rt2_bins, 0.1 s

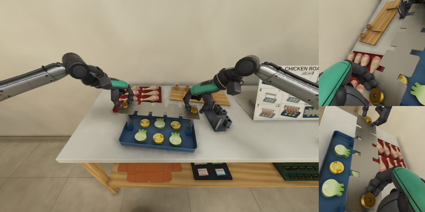R 487 -147 181, 0 -1 -100, 49 87 -1, 34, tips 15 22 124, 24 71 125, 6 71 125, -10 40 66, -22 40 59. L 519 153 183, 0 0 -100, -79 62 0, 34, tips 15 -23 124, 24 -72 126, 6 -72 125, -10 -40 65, -21 -39 59. Base. Head 0 34. Camera 137 0 499, 76 0 -65, 0 -100 0

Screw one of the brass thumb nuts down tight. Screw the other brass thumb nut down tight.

0 128 128 128 128 128 132 165 128 128 128 128 128 128 128 128 128 128 128 128 128 128 128 128 128 128 129 128 133 164 128 128 128 128 128 128 128 128 128 128 128 128 128 128 128 128 128 128 128 128
